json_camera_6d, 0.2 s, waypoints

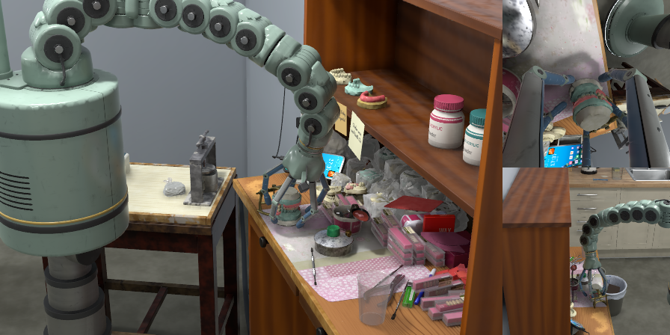R 89 101 1815, -20 72 66, -49 -66 57, 84, tips 0 -47 191, 46 -15 192, 29 40 191, -29 40 192, -46 -15 191. Camera 835, -1 -92 -39
{"arm": {"position": [0.089, 0.101, 1.815], "rotation": [-0.847, 0.215, -0.487, -0.494, -0.658, 0.568], "gripper": 0.084, "thumb": [0.000, -0.047, 0.191], "index": [0.046, -0.015, 0.192], "middle": [0.029, 0.040, 0.191], "ring": [-0.029, 0.040, 0.192], "little": [-0.046, -0.015, 0.191]}}

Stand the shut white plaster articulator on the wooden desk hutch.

{"arm": {"position": [0.088, 0.102, 1.816], "rotation": [-0.847, 0.213, -0.488, -0.493, -0.660, 0.567], "gripper": 0.077, "thumb": [0.000, -0.043, 0.192], "index": [0.041, -0.013, 0.192], "middle": [0.026, 0.036, 0.192], "ring": [-0.026, 0.036, 0.192], "little": [-0.042, -0.014, 0.192]}}
